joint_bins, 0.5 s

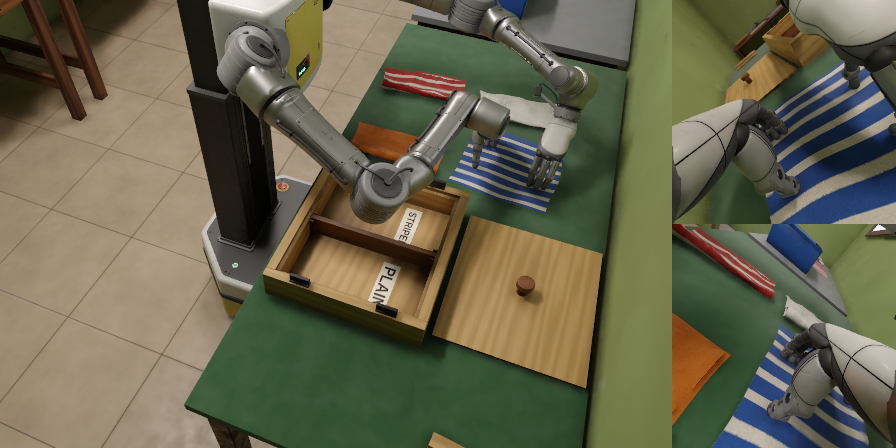R joints 62 32 -64 103 75 -58 -10, 592 58 16, 0 1 -100, 8 100 1, 72, tips 11 6 134, 25 95 135, 7 95 135, -12 96 131. L joints 74 27 -64 55 110 -67 -62, 748 41 16, 0 -2 -100, 8 100 -2, 72, tips 11 -7 134, 25 -95 135, 7 -95 135, -11 -96 131. Torso joints 628. Base. Camera 622 -1118 1064, -22 59 -77, 93 36 1

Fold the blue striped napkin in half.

128 128 128 128 128 128 128 126 129 131 128 128 122 128 128 123 128 128 122 128 128 128 128 127 128 128 127 147 129 123 128 128 134 128 128 133 128 128 134 128 128 128 128 128
